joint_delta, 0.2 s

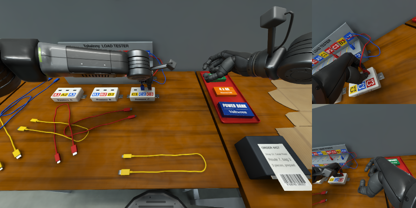R joints 138 66 -110 123 77 -43 96, 531 -159 190, 16 69 -70, 98 -22 1, 15, tips 17 26 106, 17 68 108, 6 43 74, -10 40 66, -22 39 60. L joints 123 21 -111 96 63 -65 93, 617 30 59, 9 -8 -99, -99 -10 -9, 0, tips 14 -40 124, 16 -57 126, 7 -45 63, -10 -43 56, -22 -42 51. Torso joints 135. Base. Head 0 36. Camera 198 -2 423, 65 0 -76, 0 -100 0

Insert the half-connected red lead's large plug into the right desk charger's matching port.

R502500501499503499499499t500500500i500500500m500500500r500500500l500500500 L499500500498507497495501t503478491i504524490m500500500r501500500l500500500 T499 E499500
